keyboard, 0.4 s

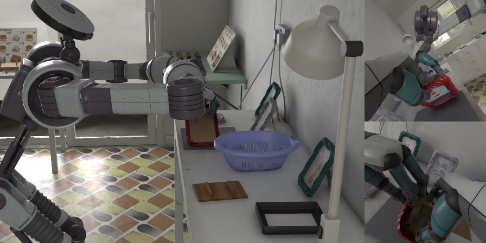R 83 709 2048, -3 97 25, 99 0 12, 29, tips 24 24 133, 25 92 135, 9 55 92. L 74 682 2101, 8 78 -62, -10 63 77, 4, tips 22 -47 153, 30 -69 154, 6 -73 155. Base. Camera 827, 0 34 94, 100 0 0

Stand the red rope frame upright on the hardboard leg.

R> r6 s2 x1 L> x4
